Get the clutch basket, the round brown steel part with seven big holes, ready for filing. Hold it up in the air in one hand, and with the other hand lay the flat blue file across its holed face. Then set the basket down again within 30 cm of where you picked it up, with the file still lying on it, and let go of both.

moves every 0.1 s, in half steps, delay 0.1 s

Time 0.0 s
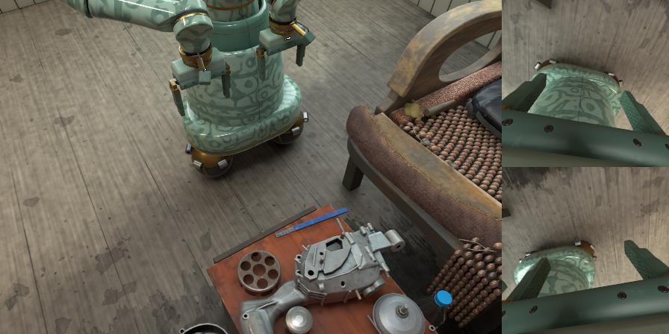C552 R467659424500600501414500450110e398584438 L514668464500600500413500450110e533604534

hold
R500504500 L500504500
R500516502e500516498 L498516502e500516500
R498530502e499532494 L498530502e500532500
R498544502e499542494 L500542502e502542500
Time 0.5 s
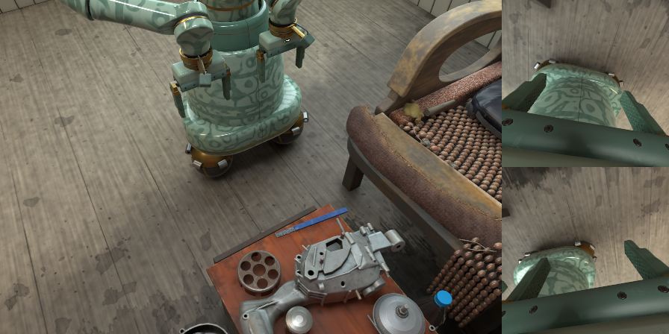C552 R467663424500600501414500450110e398588438 L514671464500600500413500450110e533607534

R500552500500500500500e503544495 L500550500500500502500e506542497
R500550500e503544495 L500550500e507540495
R500542500e501540494 L500544502500500500500e506540497
R500536500500500500500e499538494 L498538502e502540500
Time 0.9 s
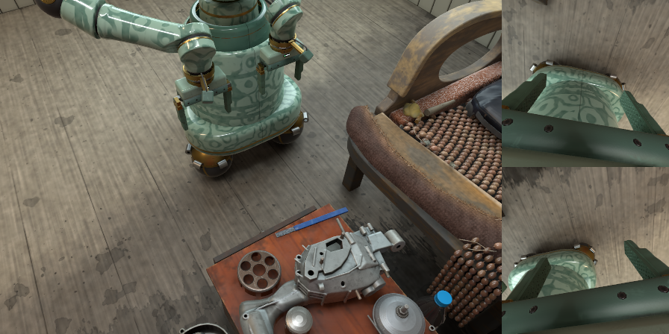C552 R466674424500600501414500450110e399597437 L514682464499600500413499450110e534616534

R500540500e501540494 L498540502e502540498
R498540500e499540494 L500538500e504540497
R500540500e498540492 L500540500e506540497
R500536500e498538492 L500538500e504540497
